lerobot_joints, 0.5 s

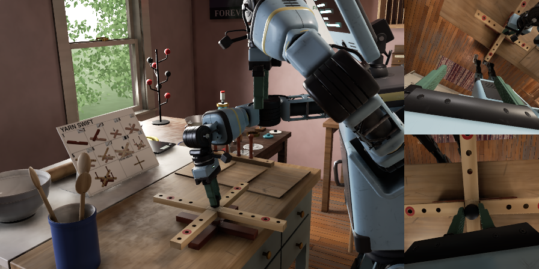R joints 96 -9 -97 49 -74 90 63, 468 76 103, -25 2 -97, 11 99 0, 31. L joints 150 53 -96 105 131 -114 60, 306 272 465, 0 0 -100, 0 -100 0, 110. Torso joints 513. Base. Camera 212 1215 645, 24 -93 -27, -97 -24 -3
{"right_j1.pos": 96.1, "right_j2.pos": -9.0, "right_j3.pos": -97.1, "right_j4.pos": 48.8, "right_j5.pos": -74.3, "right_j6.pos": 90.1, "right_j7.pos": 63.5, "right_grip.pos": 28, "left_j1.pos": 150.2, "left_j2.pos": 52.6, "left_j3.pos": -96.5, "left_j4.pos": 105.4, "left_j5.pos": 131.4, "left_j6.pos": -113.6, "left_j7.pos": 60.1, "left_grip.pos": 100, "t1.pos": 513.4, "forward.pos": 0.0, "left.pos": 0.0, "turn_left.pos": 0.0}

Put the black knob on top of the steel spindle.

{"right_j1.pos": 94.8, "right_j2.pos": -9.2, "right_j3.pos": -97.8, "right_j4.pos": 48.3, "right_j5.pos": -75.0, "right_j6.pos": 88.8, "right_j7.pos": 63.0, "right_grip.pos": 19, "left_j1.pos": 150.3, "left_j2.pos": 52.6, "left_j3.pos": -96.4, "left_j4.pos": 105.3, "left_j5.pos": 131.3, "left_j6.pos": -113.8, "left_j7.pos": 59.9, "left_grip.pos": 100, "t1.pos": 512.7, "forward.pos": -0.2, "left.pos": -0.1, "turn_left.pos": 0.0}
